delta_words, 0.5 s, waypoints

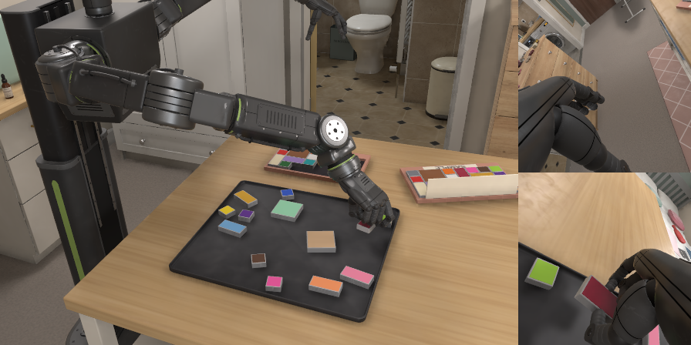R 189 606 815, 0 100 -1, 78 -1 -63, 13, tips 14 21 90, 14 57 92, 5 37 55, -8 34 50, -18 34 44. L 170 405 1447, 0 100 0, -100 0 3, 81, tips 13 10 103, 18 -89 104, 3 -90 105, -11 -90 102, -24 -88 86. Base. Camera 1496, -2 50 86, 100 5 0

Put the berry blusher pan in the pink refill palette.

R left 21 up 13 away 138 ccw 6 close 13t500506498i501493497m500501498r500501498l500501498 L right 0 B500500500
